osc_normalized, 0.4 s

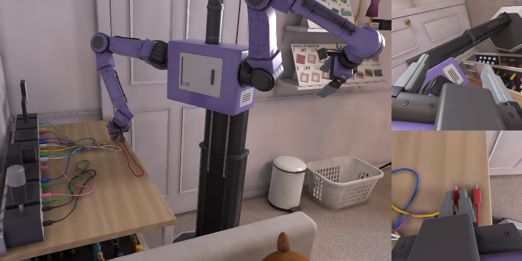R 145 -487 32, -25 -62 -74, -93 37 0, 12. L 34 437 456, -47 -56 -68, 69 24 -69, 94. Base. Camera 1177 722 675, -77 -53 -36, -59 81 5

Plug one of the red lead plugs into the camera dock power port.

[0.352, -0.107, 0.323, -0.008, -0.008, 0.280, 1.00, 0.000, 0.000, 0.000, 0.000, 0.000, 0.000, -1.00, 0.000, 0.000, 0.000]
